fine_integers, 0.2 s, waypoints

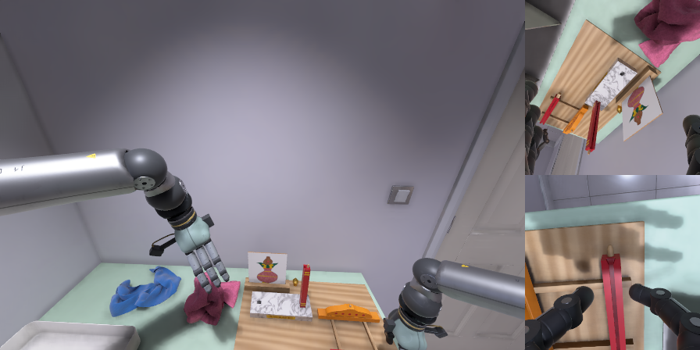R 394 -456 86, 0 1 -100, -98 20 0, 32, tips 0 -26 145, 23 99 132, 0 23 146, -23 102 129. L 531 81 385, 10 -28 -96, 95 33 0, 126, tips 0 76 145, 23 -74 147, 0 -74 147, -23 -74 147. Base. Camera 147 -14 780, 92 -12 -36, -13 -99 0
39411,-45595,8649,-19887,24255,92,3159,0,-2642,14462,2303,9889,13247,0,2288,14597,-2303,10244,12938,53127,8119,38543,16765,23534,-2513,12610,0,7573,14486,2303,-7404,14655,0,-7404,14655,-2303,-7404,14655,0,0,0

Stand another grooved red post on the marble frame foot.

39490,-45754,6359,-19922,24284,139,3299,0,-2719,14541,2303,10185,12963,0,2465,14694,-2303,10283,12968,53125,8149,38542,16931,23426,-2474,12610,0,7573,14486,2303,-7404,14655,0,-7404,14655,-2303,-7404,14655,43,-5,-1
